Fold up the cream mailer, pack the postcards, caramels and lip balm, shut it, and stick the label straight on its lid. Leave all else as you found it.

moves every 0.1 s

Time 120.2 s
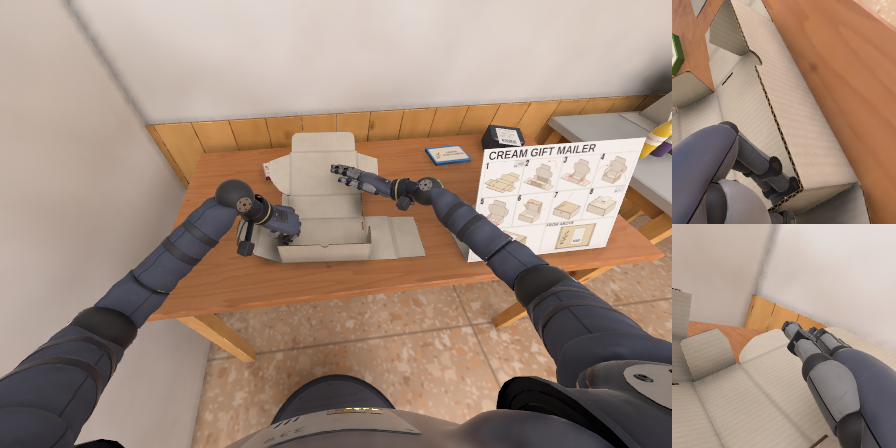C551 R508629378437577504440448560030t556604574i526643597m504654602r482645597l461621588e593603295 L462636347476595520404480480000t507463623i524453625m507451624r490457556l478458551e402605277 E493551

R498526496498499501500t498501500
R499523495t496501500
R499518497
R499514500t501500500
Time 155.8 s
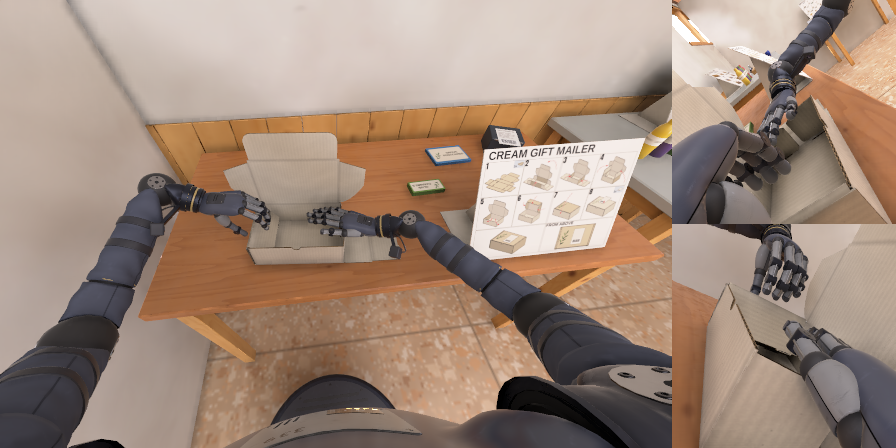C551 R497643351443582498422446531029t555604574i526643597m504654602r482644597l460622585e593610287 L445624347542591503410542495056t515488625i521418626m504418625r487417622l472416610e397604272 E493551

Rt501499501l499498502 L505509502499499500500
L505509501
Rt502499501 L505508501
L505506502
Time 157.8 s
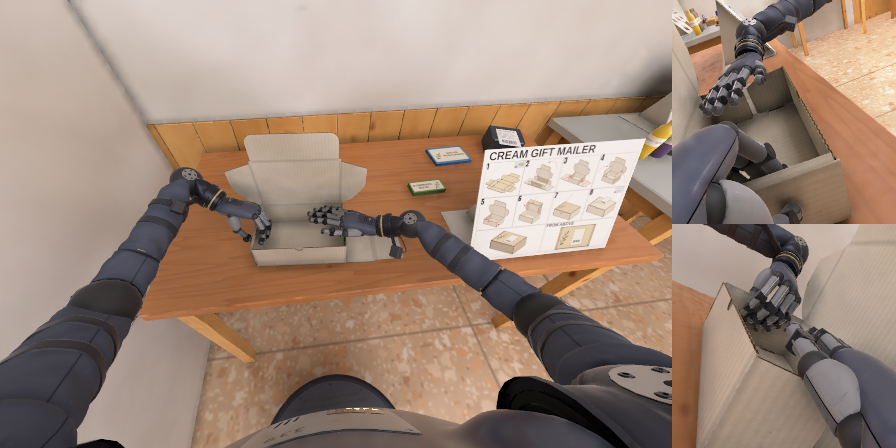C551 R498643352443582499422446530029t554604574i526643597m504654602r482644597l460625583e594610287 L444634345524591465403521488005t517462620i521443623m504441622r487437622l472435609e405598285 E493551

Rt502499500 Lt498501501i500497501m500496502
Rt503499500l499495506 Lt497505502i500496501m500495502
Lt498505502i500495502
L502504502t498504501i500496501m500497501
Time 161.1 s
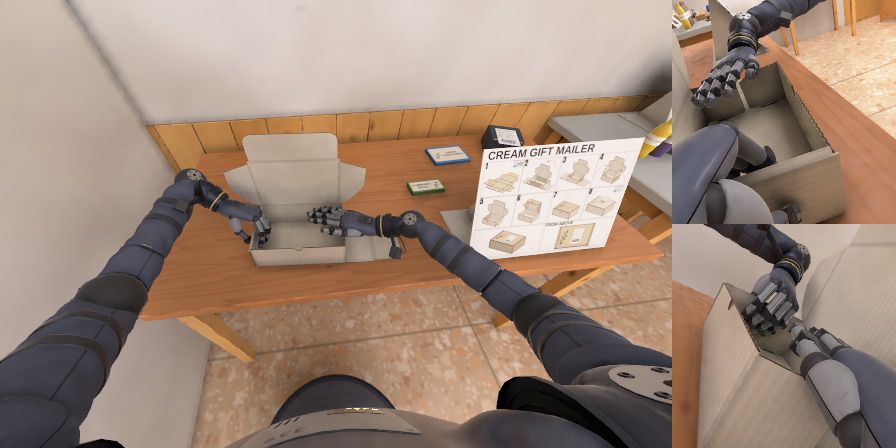C551 R497643351442582499422445530028t550606574i526643597m504654602r482644597l460622587e593611287 L443636344522589460402519490003t515462622i520444624m504444623r488443621l472441609e406597288 E493551

Rt503498501l499497501 L497513500
Rl499502497
Rl499503496 Lt505466481m500508497r500504499l501501500
Rt501500500l499503496
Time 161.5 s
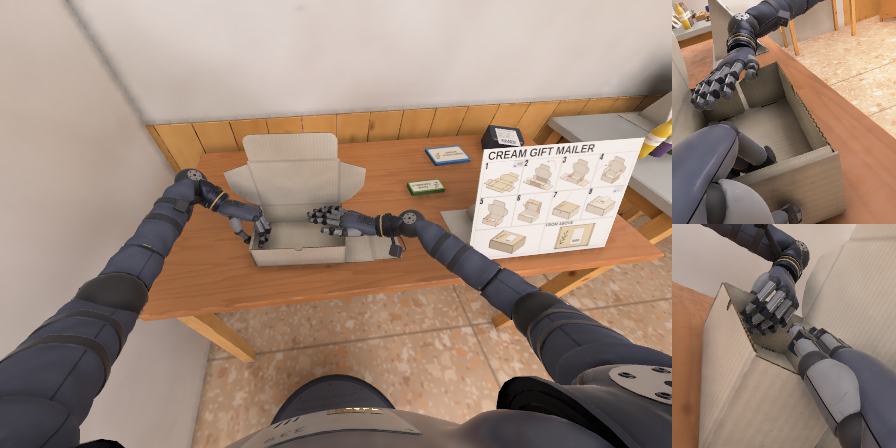C551 R497644351443582497422447532028t551605574i526643597m504654602r482644597l460624582e593610287 L443636344522589461402519490003t515461622i520444624m504443623r488443621l472441609e406597288 E493551

Rl499499501
Rt500501500l500497504 L498513500t502480491i500510496m501504498r500502499l500501500
R500521498t499500500 L498514500t500498500i500501500m500501500r500501500l499500500
Rt499500500l500498504 L498516500t500501500i500499500m500499500r500499500l500499500
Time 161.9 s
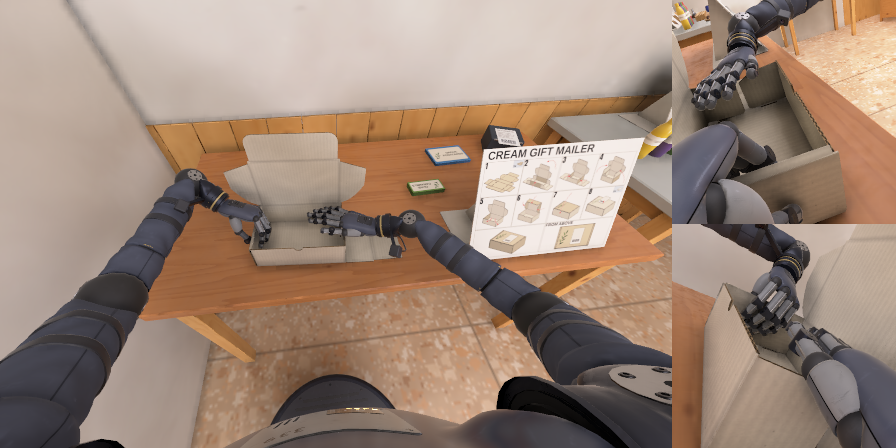C551 R497644351443582497422447532028t552606573i526643597m504654602r482644597l460623583e593610288 L444637344521590461402519490005t516463622i520443624m504443624r487443621l472440609e406597288 E493551

Rt499499500 L498517499496498500500t500503500i500498500m500498500r500497500l500497500
Rl499498503 L497515499495497499500t500502500i500496500m500496500r500496500l500497500
Rt500499501l499497504 L497513499496496497500t500507500i500492500m500492500r500490500l500491500
Rt503499501l499497503 L496512499496496496500t499518501i500482501m500484501r500487500l501483500
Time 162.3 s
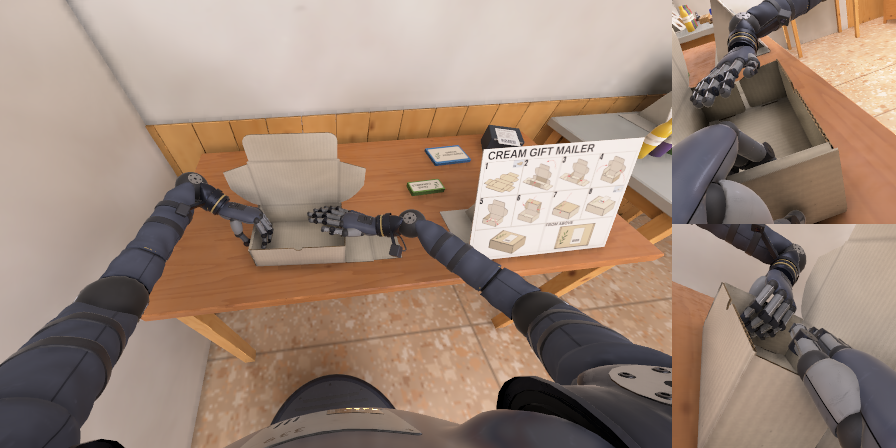C551 R497643351443582497422446531028t550605573i526643597m504654602r482644597l461624583e592610287 L444638344524589462403522489018t516469623i520436624m504436623r487436621l471433609e406598287 E493551

Rt503499501 L496512499495496494500t499530501i501476501m500479502r501483501l502475500
Rt502499501l498497503 L497511499495495493500t500521501i501482501m500481501r500481500l501477498
Rt500500501l498497504 L498511499495495494500t500510500l503485497
Rl498496505 L498511499495495494500l502490496
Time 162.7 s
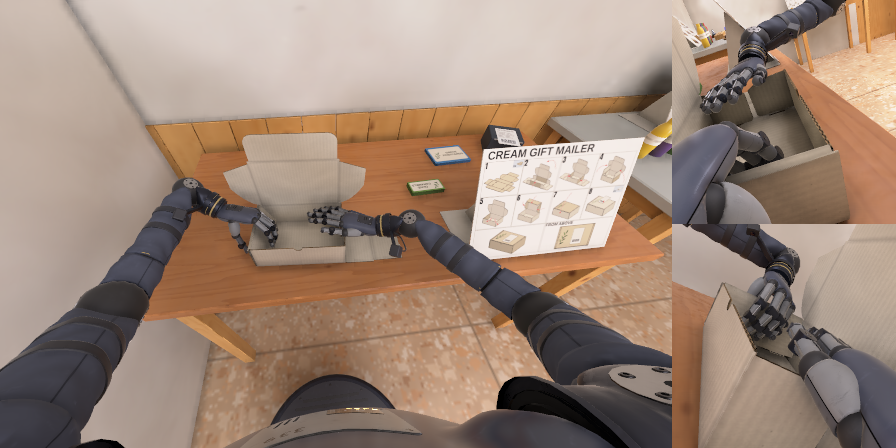C551 R497643351443582497422446531028t552605574i526643597m504654602r482644597l460623584e593610287 L445638344533587463406530485062t515493624i521416626m504415625r488415621l473406607e406600285 E493551

Rl499497504 L498510499494495493500t500499500m500499500
Rt499500500l499497504 L498510499494495493500l502496498
L498511500495495493500l503502501
L497512500495495493500l503504502
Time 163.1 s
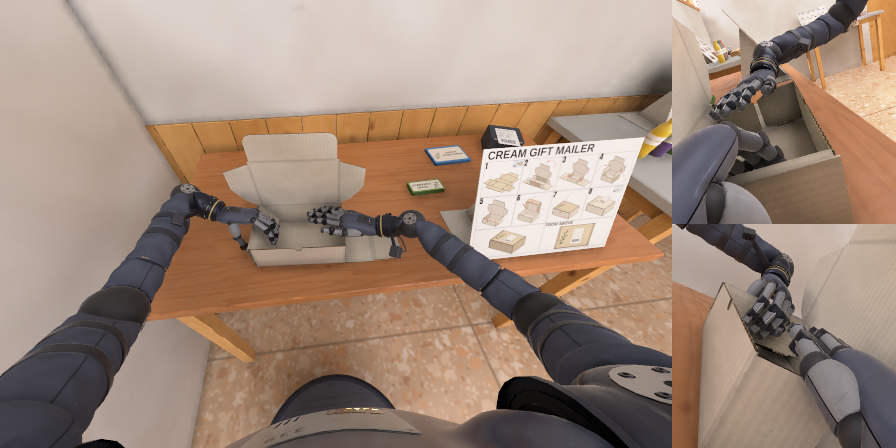C551 R497643351443582498422446531028t551606574i526643597m504654602r482644597l459624584e592610287 L446638344543583465410539482062t515492624i521415626m504415625r488414621l475401605e406601284 E493551

Rt501499500 L497512499495495493500i500499500l502505502
Rt501499501 L497513499495494493500l501507503
L496513499495495494500l501507503
Rt500500501 L496515499494496495500l501507503
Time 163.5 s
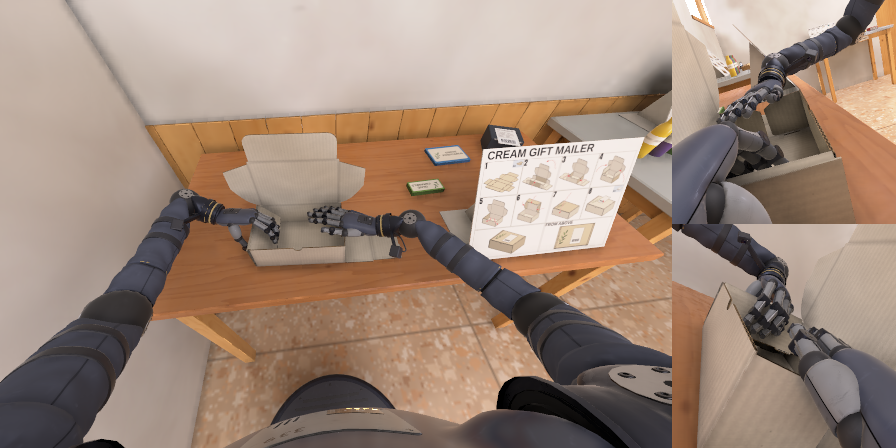C551 R497643352443582498422446531028t551605574i526643597m504654602r482644597l460624584e592610287 L447637344550580467413545480062t515492624i521415626m504415625r488415621l475407607e407603283 E493551

L495517499l501507502
Rt501500500 L495519498l500506502
L494521498493496498500
Rt501499500l500497504 L494522498l499503501
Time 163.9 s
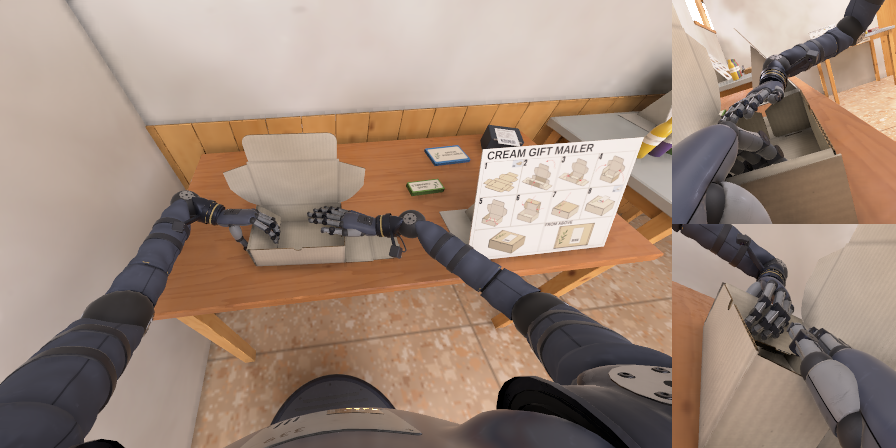C551 R497643352442582498422446531028t551606574i526643597m504654602r482644597l459624584e592610288 L447638345551580469414547481062t515492624i521415626m504415625r488414621l474411609e407603283 E493551

Rt499500500 L494522498l498502501
Rl500497503 L494522497
Rt499501500 Ll498502501
Rl500495506 Ll499502500
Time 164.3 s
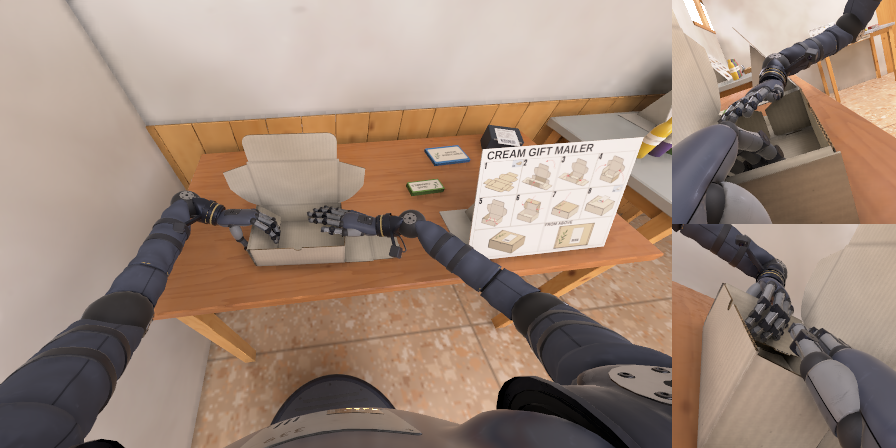C551 R497643352442582499422445530027t550606574i526643597m504654602r482644597l460624584e592611288 L448638345550581470414547481062t515492624i521415626m504415625r487414621l472411609e407604283 E493551

R498523497t499500500l500495505 Ll499503501
Rt501499501l500495505 L493521497l500502500
Rt502498501l500496504 Ll501502500
Rl499496503 Ll501501499
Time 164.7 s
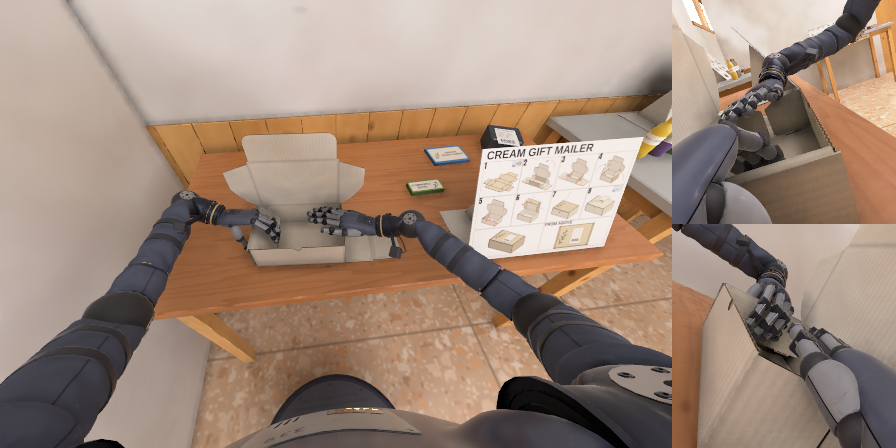C551 R497643352442582500422445530028t551605574i526643597m504654602r482644597l461622586e592611287 L448638345550581470413547482062t515492624i521415626m504415625r487414621l472414610e407603283 E493551

Rl499497502 Ll501501499
Rl499497502 Ll500499499
Rt501500500l499497501 Lt500496501i500502500m500502501r500503500l500495499
Rl499498500 L494516497t500488501i500510500m500511501r500511500e498502497
Rt501500500l499498500 L495510498491496497500t500487500i500511500m500512500r500512500
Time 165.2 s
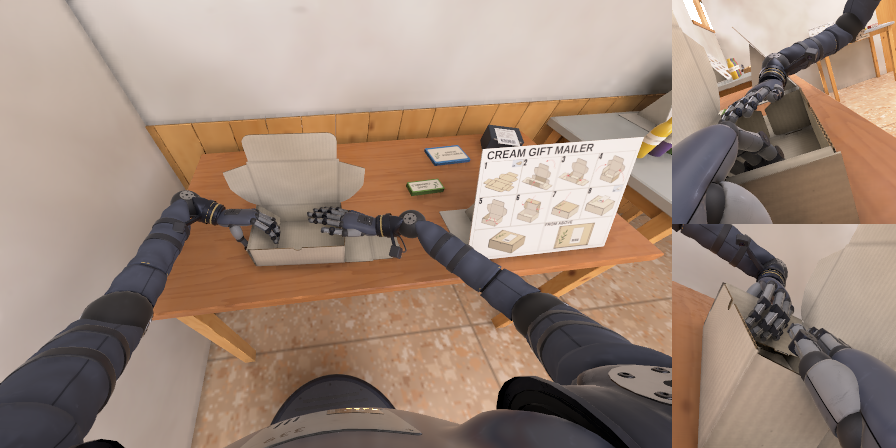C551 R497643352442582498422445530028t551605574i526643597m504654602r482644597l461621586e592611287 L447638345550581470413546481057t515490625i521418626m504418626r487418621l472411609e406603283 E493551

Rl499498500 L495507499492497498500t500501500i500511500m500513500r500501500
Rl499499500 L495505500492498500500i500513500m500513500r500496500
L494505502493498502500t501497499i500502499m500501499r500501500
Rl498501499 L494506503494499503500t502478497i500508498m500503498r500503500l500501500
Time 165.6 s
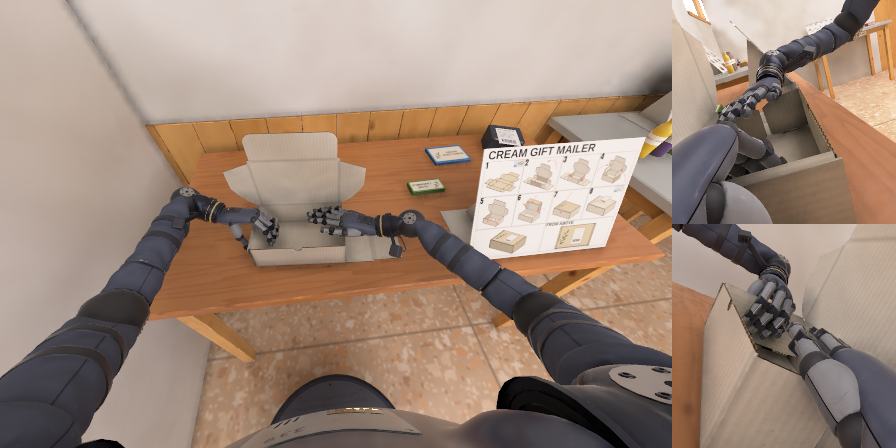C551 R497643351443582497422446532028t552605574i526643597m504654602r482644597l461621585e593610287 L448637344547582466412542481044t514490625i521432626m504430627r487419622l472410609e406602283 E493551

L493506504496500504500t503462491i500513495m501506496r500505499
Rl499499502 L493507505496500505500t504460487i499518494m501511496r500506499l500501500
Rl499499502 L494507506496500505500t503464488r500506499l499501500
L494506507496499504500t503461485i499516495m500511498l499501500
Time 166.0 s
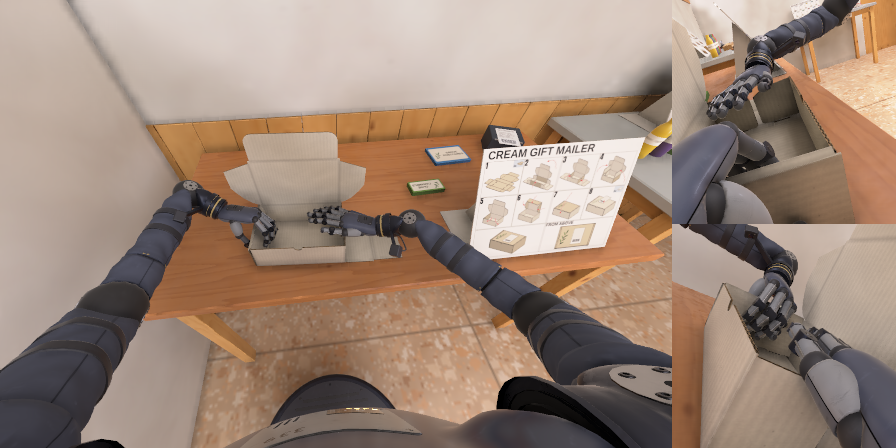C551 R497643351443582497422447532028t551605574i526643597m504654602r482644597l460622584e593610288 L446638345536586464407533485020t516475623i520443622m505438622r487427621l473413610e406599286 E493551

Rl499499503 L494506507496498504500t503463485m500509499r500504500l499501500
L494506508495498504500t502464484i500511497m500509499r500504500
R500522498 L494506508495498503500t502466484i500508498m500507499l499496499
L495507506495498503500t501471488i501508499m500505500r500503500l499495499
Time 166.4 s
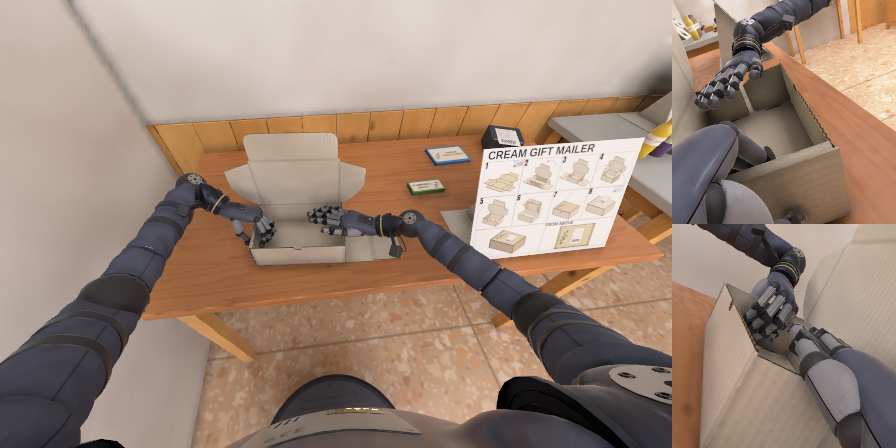C551 R497643351443582498422446531028t551605574i526643597m504654602r482644597l460625583e593610288 L445638345527589463404525489006t517468622i520448621m505447621r488431620l473416611e407597288 E493551

R500522498l500496504 L495509506495498503500t499480493i501506499m500503500l499495498
Rl500496505 L495511505495498502500t498490497i501503500m500502500r500500501l500497499
L496514504495498501500t497497499i499500500m500501500l500499500
L497517504t499499500i499502500m500499501l500502500
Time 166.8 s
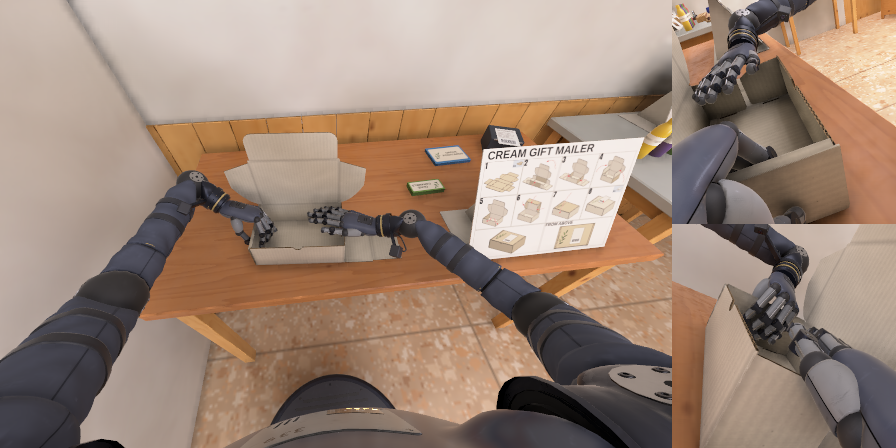C551 R497643352443582498422446531028t551605574i526643597m504654602r482644597l460623584e593610288 L443639346522590463402520491005t517465622i521445624m504445624r488433621l473410609e407596289 E493551

L497519504t499502501i500501500l500501500
L496520503t499503501i501500500m500499501
L496520502t499501500i500501500m500501500
Lt499501500m500501500
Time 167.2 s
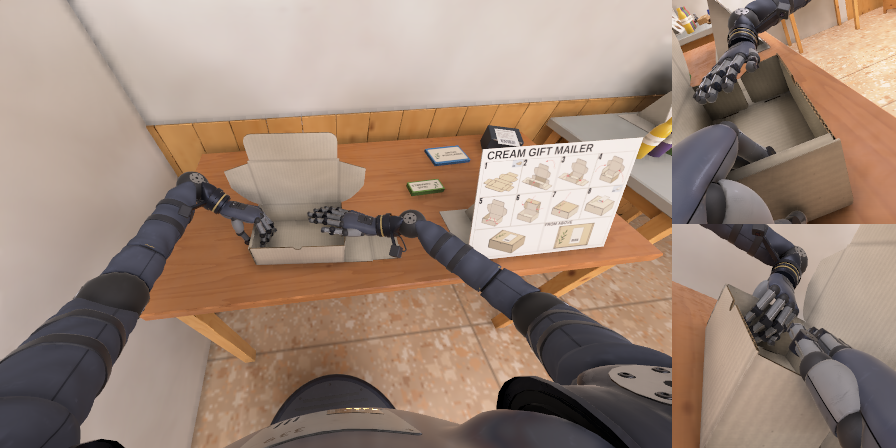C550 R497643352443582498422446531028t551606574i526643597m504654602r482644597l460624584e592611288 L443640347522592467403521491010t516468623i521444625m504444625r488432621l473413610e406597289 E493551

L496519501490498501500t499501500i499501500l499496499
Lt499502501
L495518501t500500501
L495513501t501488497i500507498m500504499r500501500l500499500
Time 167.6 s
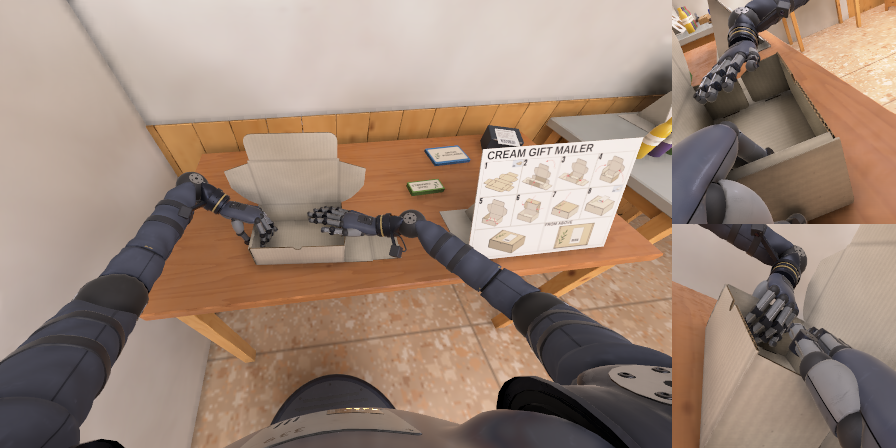C550 R497643352442582498422446531028t551606574i526643597m504654602r482644597l460624584e592611288 L444640347522592468403520491011t515470624i521444625m504444625r488432621l472409609e406597288 E493551

L495508501t503472489i499515494m500508497r500503499l500502501
Rl499496504 L496504501t505463480i499521489m500511494r500505499l500503501
R499522498 L496500502i499521489r500505499
Rl499496504 L496498502t506464481i499523489m501513494l500501500
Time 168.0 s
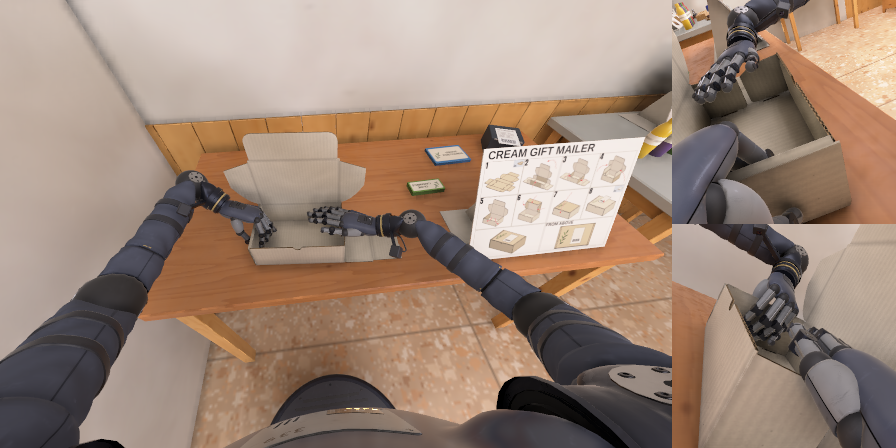C551 R497643351443582498422446531028t551605574i526643597m504654602r482644597l460622586e593610287 L444639346521591465402519491004t514464623i520446625m503446625r488437620l472411609e406597287 E493551

Rl499496503 L497497502r500503499
Lt507463480i498524489m503514494r500503500
R500522497 Lt507461479i498524488m503514493l499497499
Rl499499502
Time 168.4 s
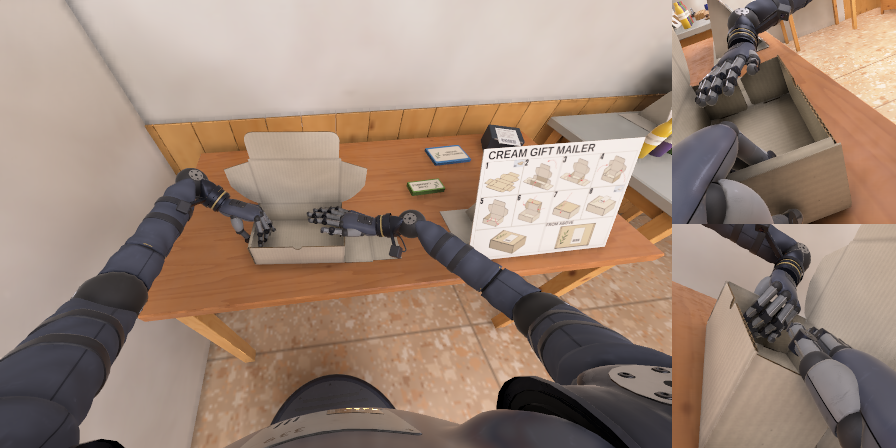C551 R497643351443582498422446531028t552605574i526643597m504654602r482644597l461620587e593610287 L444638346521591464402518491003t514465623i521447625m506447626r488440620l473414610e406596288 E493551

Rl498500501 Lt508461478r500503500
L496503502
Rl499497503
Lr500503499
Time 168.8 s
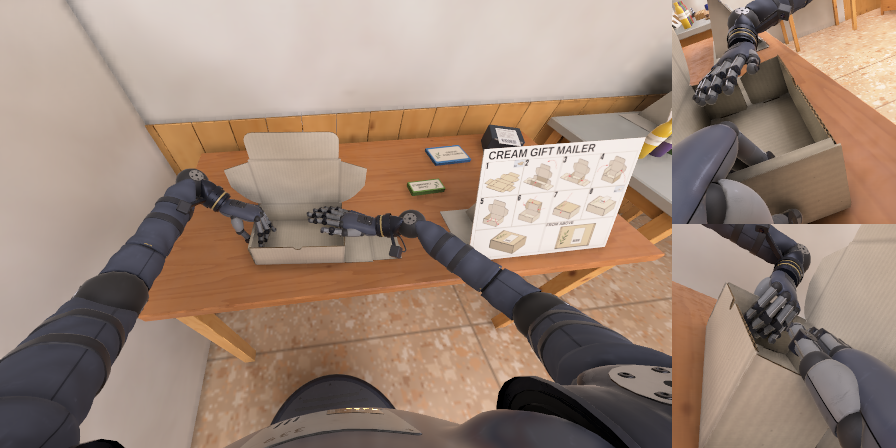C551 R497643351443582498422446531028t552605574i526643597m504654602r482644597l460622586e593610287 L444638346521591464402519491003t513465623i520447625m505447626r488443620l473413610e406596288 E493551

Rl499496504
Rl499496504
Rl499496504
hold
L496505502t510461478
Rl499498503 L497507502
L497509502
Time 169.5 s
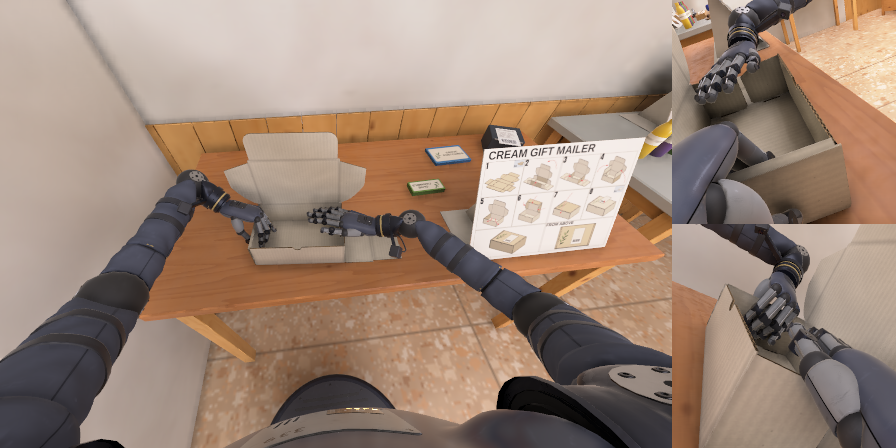C551 R497643351443582498422446531028t551605574i526643597m504654602r482644597l460621587e593610287 L444639346521591464402519491003t514465623i520447625m505447626r488444620l473412610e407597288 E493551

L498511502
R501515498l499499502 L498512502
R500507498 L498513501
R499499498l499499502 Lt506461479l500499500
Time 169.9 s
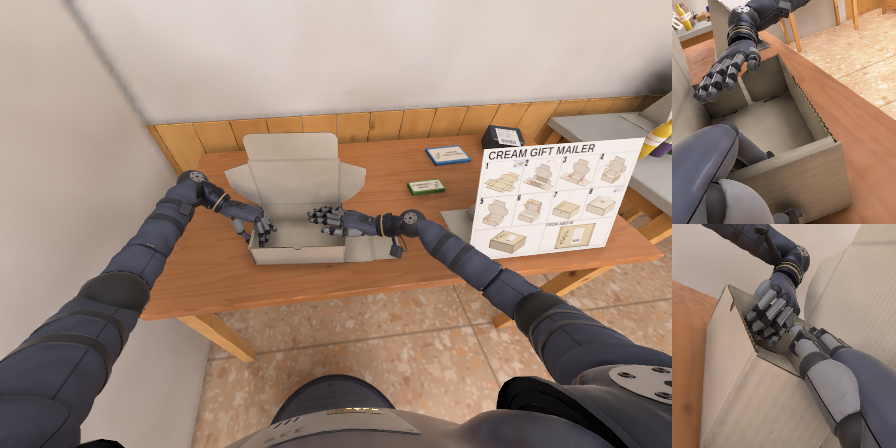C551 R498643351443582498421447531028t551605574i526643597m504654602r482644597l459623585e593610287 L444639346521591465402520491003t515465623i520447625m505447626r488444620l472412610e407597288 E493551

R498490498497501501500
R497480499499503499500t503500500l500499501
R495473499501504497500t504499500l501502497e516481507
R491468496502506494500e518474512
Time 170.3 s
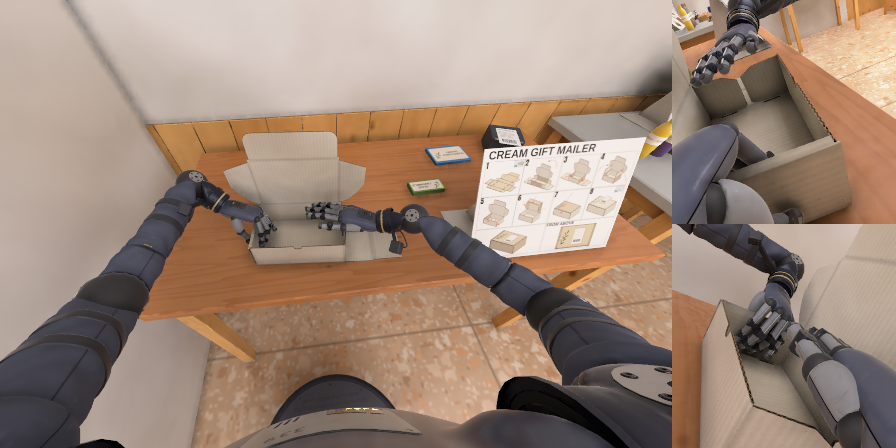C551 R496634349445583499421448534029t554605574i526643597m504654602r482644597l460620589e598605288 L444639346522591465402520490003t515465623i520447625m505447626r488444620l472411609e406597287 E493551

R489464494502509492500t499500500e516473514
R487461492503510491500t501499500e508480513
R486461491504511491500t501500500
R485460492504512490500
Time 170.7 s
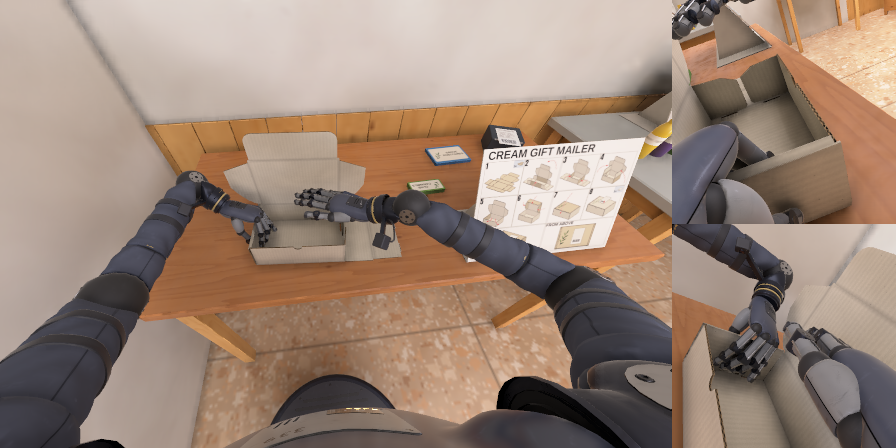C551 R492617345457590511421457543030t555604574i526643597m504654602r482644597l461621588e601597294 L444639346522591465402520490003t515465623i520447626m505447626r488444620l472411609e406597287 E493551

R485460493504512490500
R490471497504509493500
hold
R499500504
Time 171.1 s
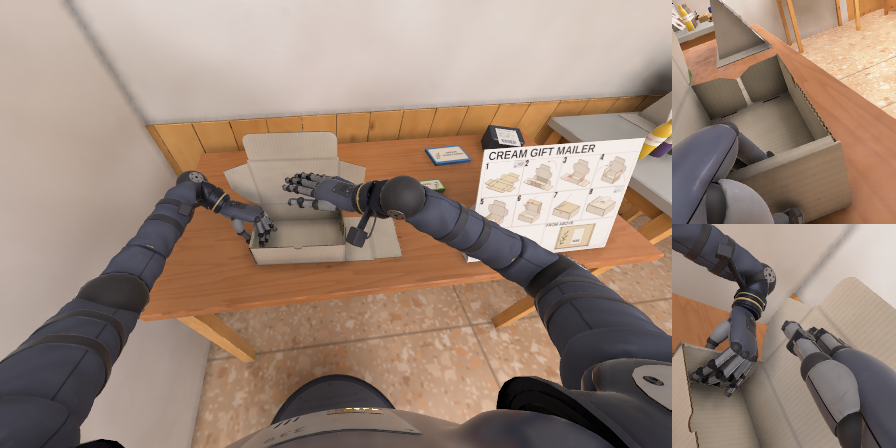C551 R488605342468593521422462550029t556604574i526643597m504654602r482644597l461621588e595597300 L444639346522591465403520490003t515464623i520447626m505447626r488444620l472411609e407597288 E493551

R499502504 L497513500
hold
hold
hold
Ri500499501
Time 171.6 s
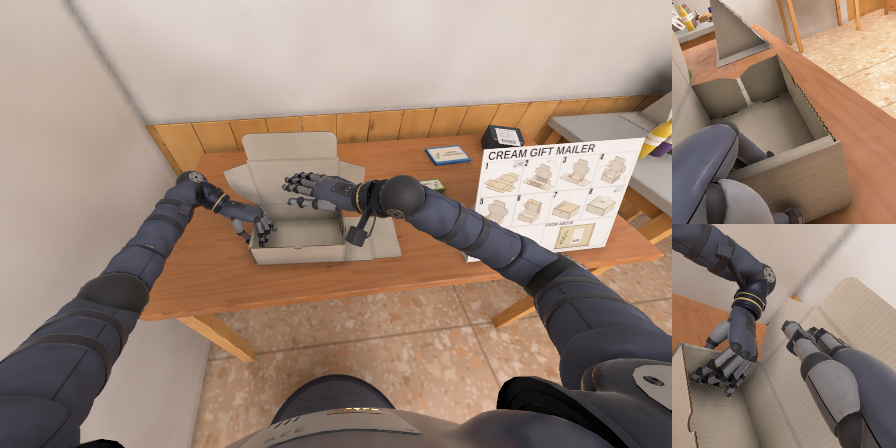C551 R488605342468592521422462550029t556604574i526643597m504654602r482644597l461621588e595597300 L444639346522591465403520490003t515464623i520447626m505447626r488444620l472411609e406597288 E493551

Rt502494505i496488512m500487511r500497504
Rt499482511i491458528m499446524r502466522l501490508
Rt491469513i491426528m500405503r505418514l507451515
Rt478459506i495424515m502408462r507403473l515423491
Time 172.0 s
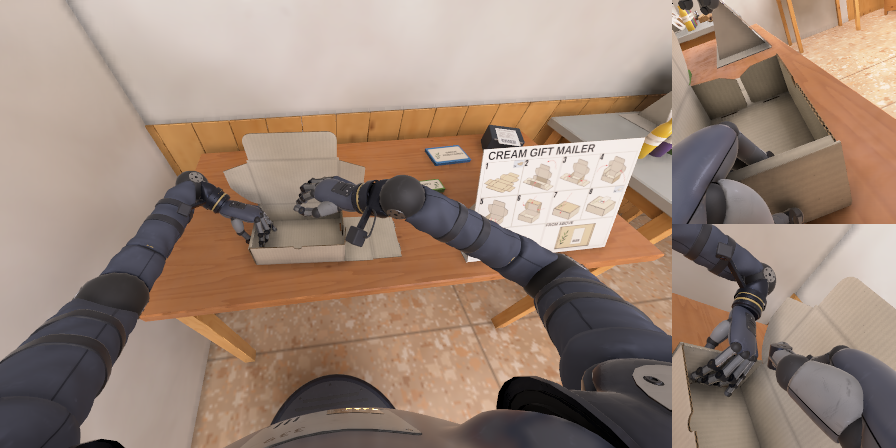C551 R488605342468592521422462550000t550582587i516588628m503576620r485584619l464588606e595597300 L444639346522591465403520490003t515464623i520447626m505447626r488444620l472411609e406597288 E493551

Rt471458496r506433451l515433462
Ri501477497m502485470r503477457
Rt487486495i500494499m500498492l506496479
Rt495495498i500497499m500500495r500500493l501500493
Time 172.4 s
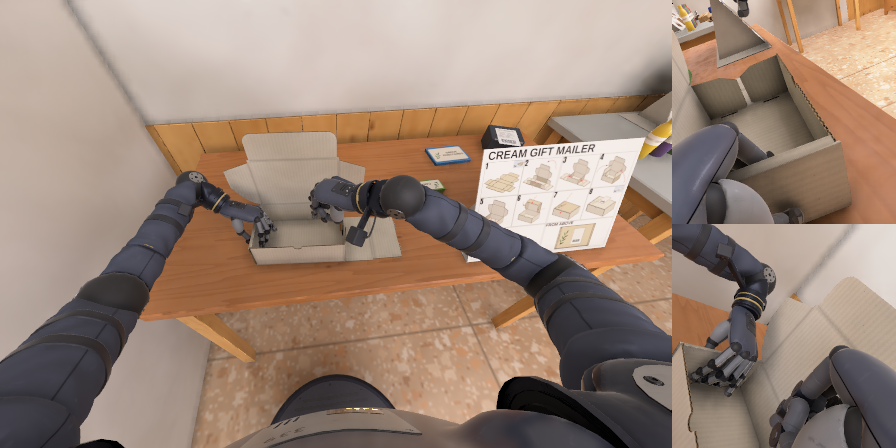C551 R488605342468592521422462550000t524547581i517553626m506544578r490540568l478539564e595597300 L444639346522591465403520490003t515464623i520447626m505447626r488444620l472411609e406597288 E493551

R493504502499502500500i500498499r500500497l501500496
R477508498499509499500t498497499l500500497
R463511496499516499500t498498499i501496499
R457511495499519499500i500498500 L498513500
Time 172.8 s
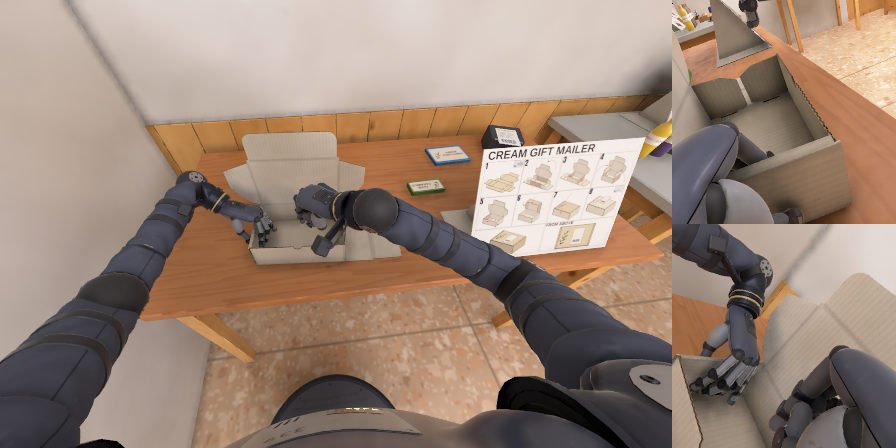C551 R478608340472593525431463562000t522545580i517550625m506544575r490540566l478539560e583603301 L444639346522591465403520490003t515464623i520447626m505447626r488444620l472411609e406597288 E493551

R457511494499519499500i500497499
R458512494499519499500
R458512495499519499500i500499500
R459512496499518499500
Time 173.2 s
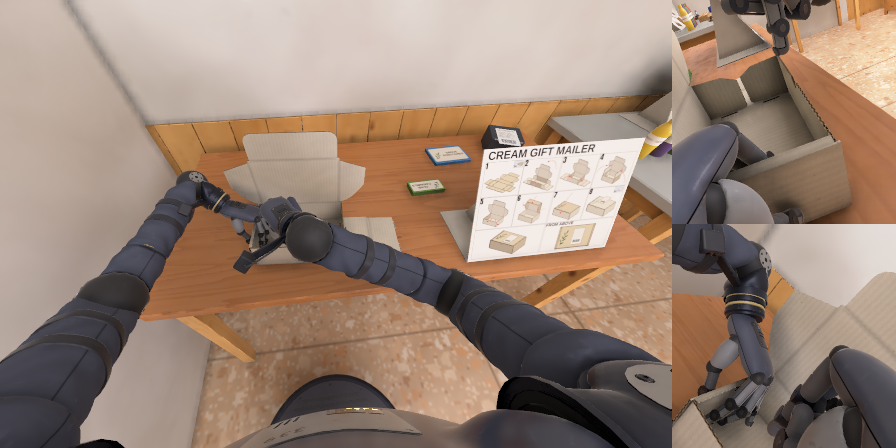C551 R460612337481594530451465580000t521544580i517547624m506544575r490540566l478539560e556612300 L444639346522591465402520490003t515464623i520447626m505447626r488444620l472411609e407597288 E493551

R462513497499515499500e450503494
R469515499500511499500e464499496
R476516503500507500500e478495501
R483518507e491491507
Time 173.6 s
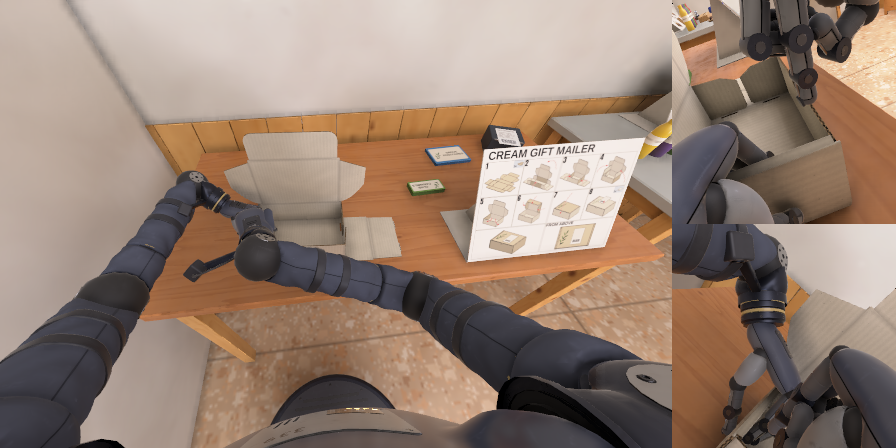C551 R448618336486594532463465586000t521544580i517548624m506544575r490540566l478539560e540612298 L444639346522591465403520490003t515464623i520447626m505447626r488444620l472411609e407597288 E493551

R488517508e497491509 L497513500
R494511506e500495505
hold
hold
hold
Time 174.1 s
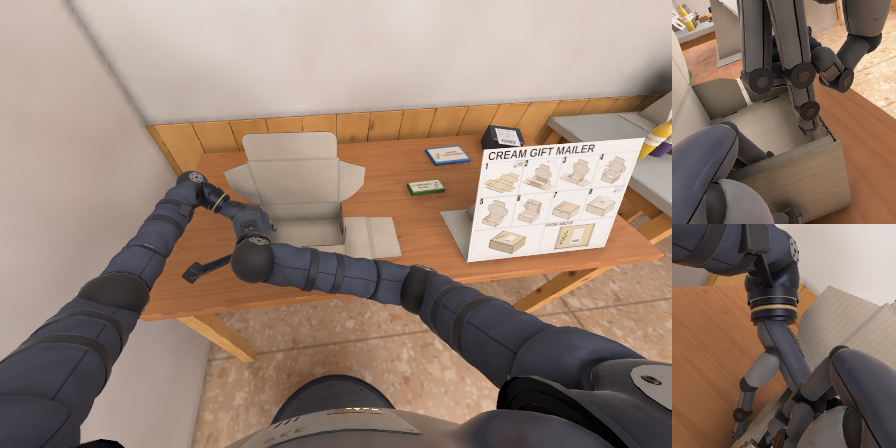C551 R446621337486594532463465586000t521544580i517548624m506544575r490540566l478539560e539610300 L444639346522591465403520490003t515464623i520447626m505447626r488444620l472411609e406597288 E493551

hold
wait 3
R497503505e498497504
R495504508e498493507
R496506507e500493507
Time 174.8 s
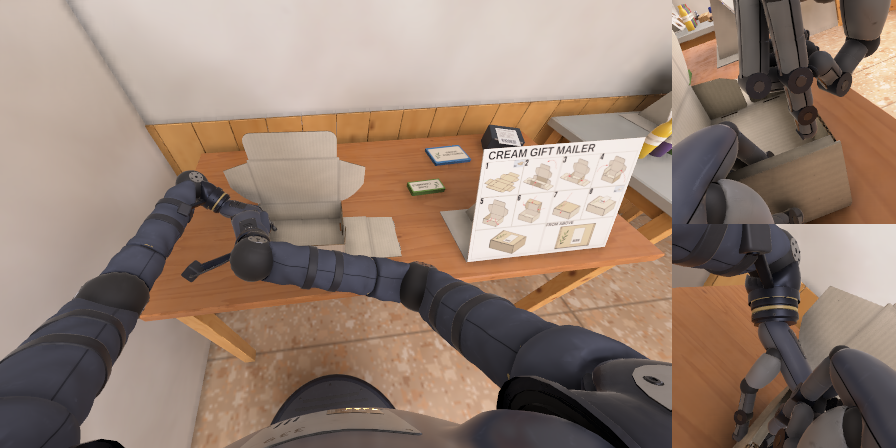C551 R445621338486594532463465586000t521544580i517548624m506544575r490540566l478539560e539608302 L444639346522591465403520490003t515464623i520447626m505447626r488444620l472411609e406597288 E493551

R498508504e501495505
R499510503e502499502
R499510503
R499512503
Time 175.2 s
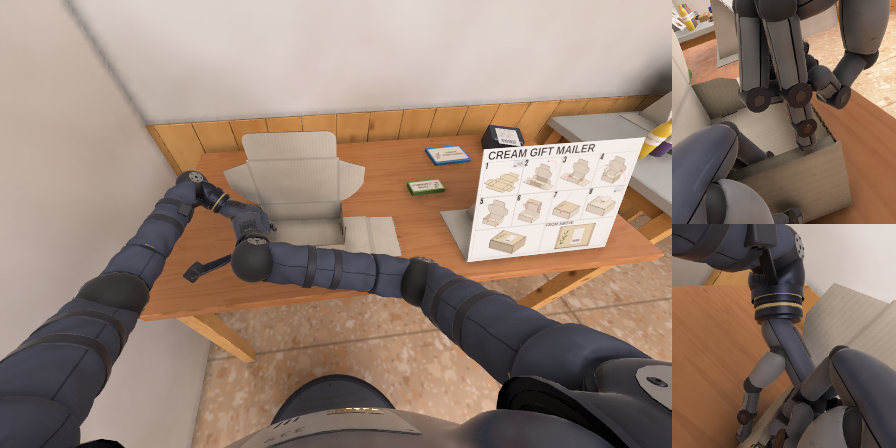C551 R444623338485593532463465586000t521544580i517548624m506544575r490540566l478539560e539607303 L443639347522591465403520490003t515464623i520447626m505447626r488444620l472411609e406597288 E493551

R499515503
R500517503 L498512499
R500519504
R500520504
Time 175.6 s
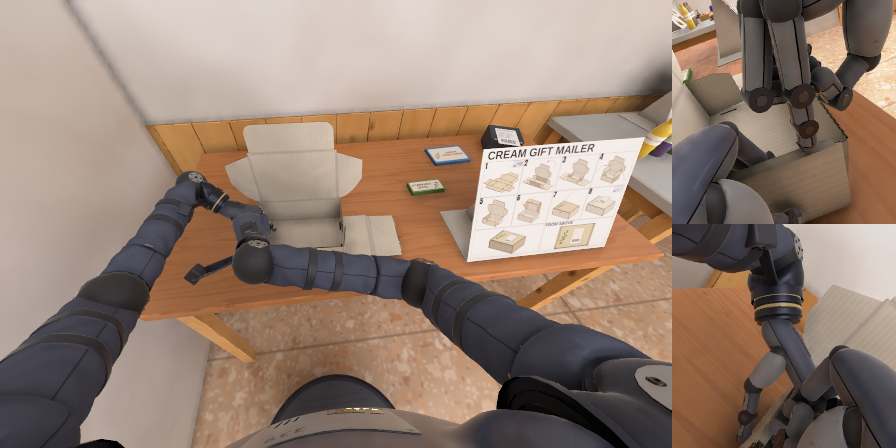C551 R444624338484593533463463585000t521544580i517548624m506544575r490540566l478539560e539608303 L443639347522591465403520489003t514464623i520447626m505446626r488444620l472411609e406597288 E493551

R500521504
R500522504
hold
hold
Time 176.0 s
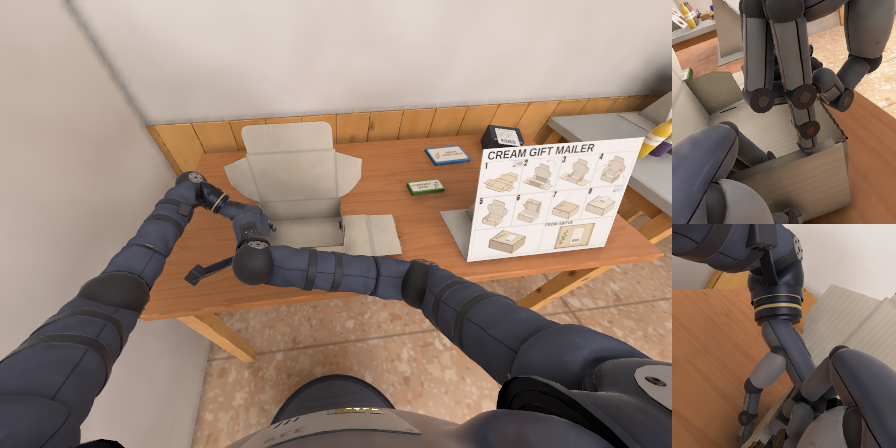C551 R444624338484593534463463585000t521544580i517548625m506544575r490540566l478539560e539608303 L443639347522591465403520489003t514464623i520446626m505446626r488444620l472411609e406597288 E493551

hold
R501514504
R501508504
R501502505
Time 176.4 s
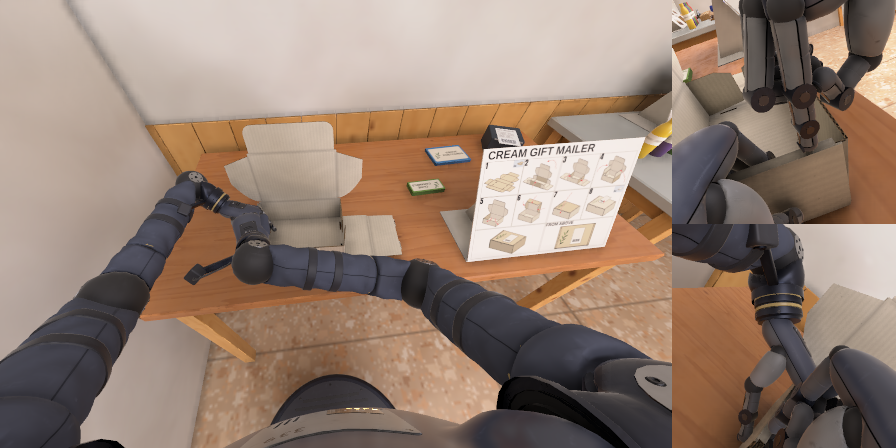C551 R444624338485593533463464586000t521544580i517548625m506544575r490540566l478539560e539607302 L443639346522591464403520490003t515464623i520446626m505446626r488444620l472411609e407597288 E493551

R501498504
R502496503
R501495502 L499511499
R500497503
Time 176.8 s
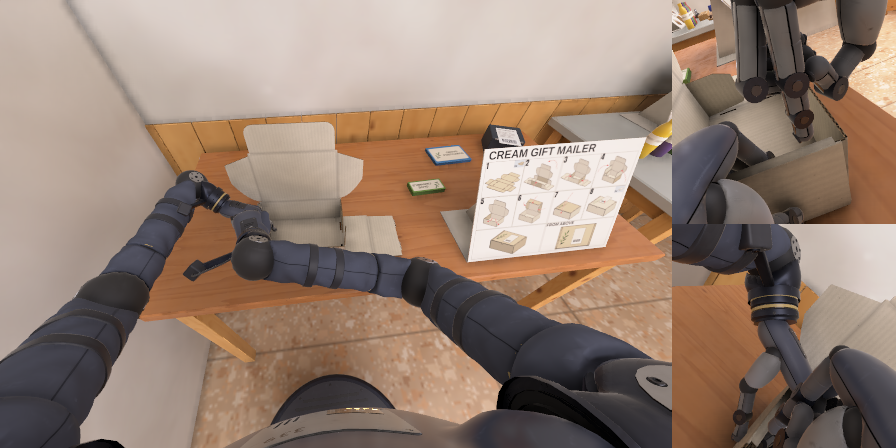C551 R445622338486594532463465586000t521544580i517548624m506544575r490540566l478539560e540607303 L443639346522591464402520490003t515464623i520446626m505446626r488444620l472411609e407597287 E493551

hold
hold
hold
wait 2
R499502501 L498511499
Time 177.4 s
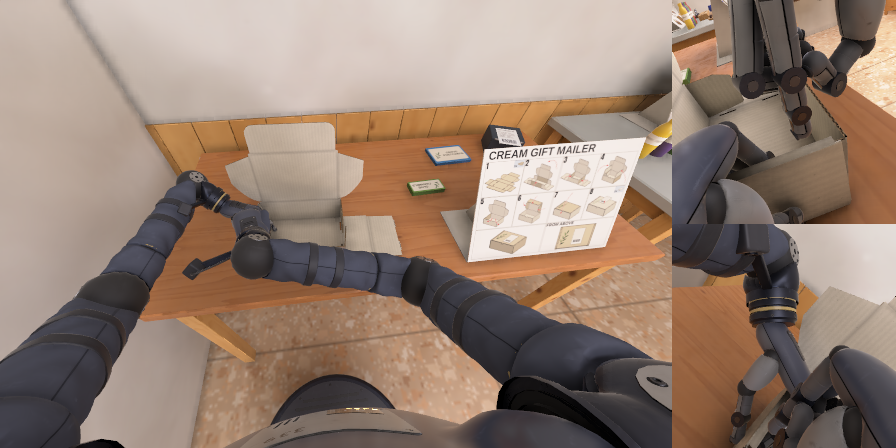C551 R445621338486594532463465586000t521544580i517548624m506544575r490540566l478539560e540607303 L444639346522591464402520490003t515464623i520446626m505446626r488444620l472411609e407597287 E493551

hold
hold
hold
R499505502
R500508502
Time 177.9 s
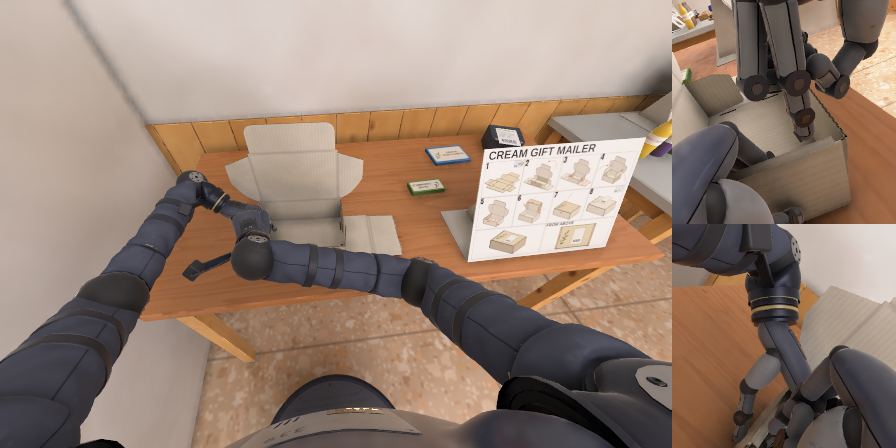C551 R445622338486594532463465586000t521544580i517548624m506544575r490540566l478539560e539607303 L444639346522591464402520490003t515464623i520446626m505446626r488444620l472411609e407597287 E493551

R500509502
R500509502e502500500
R500510502
R501512502
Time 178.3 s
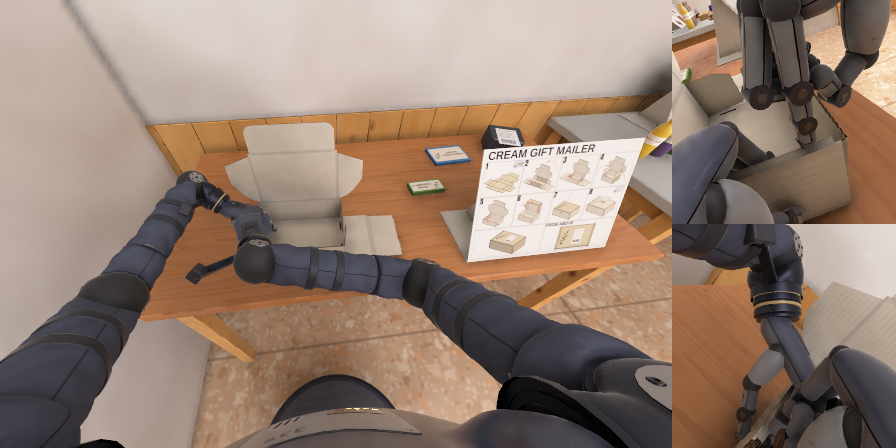C551 R445624338485593533463464586000t521544580i517548625m506544575r490540566l478539560e540607303 L443639346522591464402520490003t515464623i520446626m505446626r488444620l472411609e407597288 E493551

R501515503 L498510499
R501518503
R501520503 L498509499
R501523504
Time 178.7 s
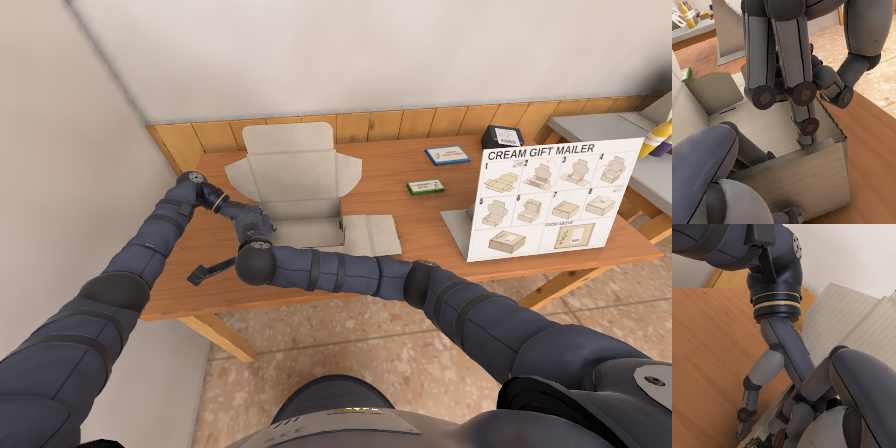C551 R445624338484593534464463585000t521544580i517549625m506544575r490540566l478539560e540608302 L443639347522591464403519489003t514464623i520446626m505446626r488444620l472411609e406597288 E493551

R501524504
hold
hold
R502524505i500498499
hold
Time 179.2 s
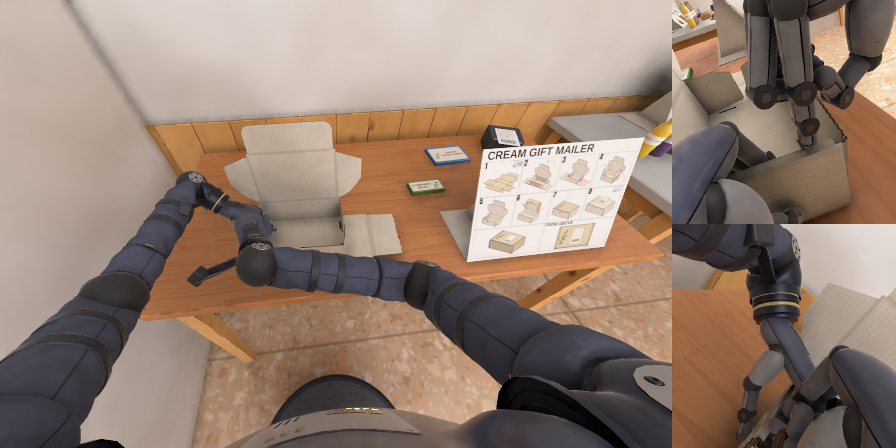C551 R445624338483592534464462585000t521544580i517549625m506544575r490540566l478539560e541608302 L443639347522591464403520489003t514464623i520446626m505446626r488444620l472411609e406597288 E493551

Ri500497499
Ri500499500
Ri500499500
R501523505i501497499
